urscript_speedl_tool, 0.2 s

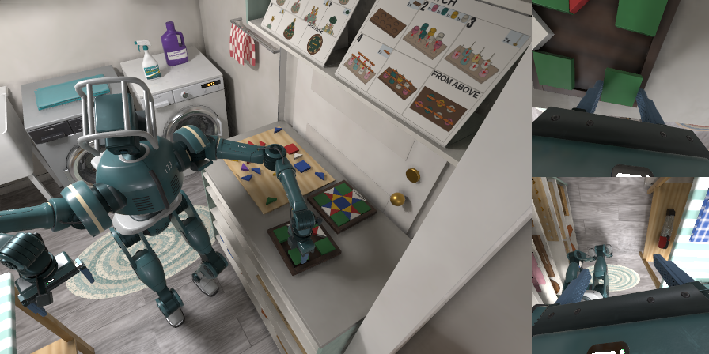R -507 785 347, 0 100 0, -70 0 -71, 110. L 125 1044 620, 0 100 1, 43 1 -90, 59. Base. Camera 1099, 0 72 70, 100 0 0

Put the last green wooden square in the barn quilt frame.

speedl(in_tool([0.000, 0.000, 0.000, 0.00, 0.00, 0.00]), a=5) # right
rq_move(0) # right
speedl(in_tool([-0.003, -0.001, 0.030, -0.04, -0.02, 0.00]), a=5) # left
rq_move(122) # left
set_base([0.000, 0.000, 0.00])
